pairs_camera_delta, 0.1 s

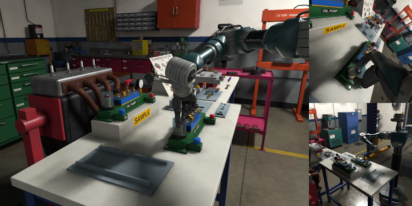R 90 65 801, 2 96 28, 25 -28 93, 43, tips 17 18 124, 24 76 125, 6 76 125, -10 42 56, -22 42 51. Base. Camera 392, -1 -96 -28

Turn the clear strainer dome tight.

position x=+2 y=+0 z=-1 rotation rx=+0.4 ry=+8.5 rz=+2.5 grip=-15 thumb thumb_x=-1 thumb_y=+19 thumb_z=-4 index index_x=-1 index_y=-10 index_z=-1 middle middle_x=+1 middle_y=-10 middle_z=-3 ring ring_x=+0 ring_y=+0 ring_z=+0 little little_x=+1 little_y=-1 little_z=+1 | base forward=+0 left=+0 turn_left=+0.0
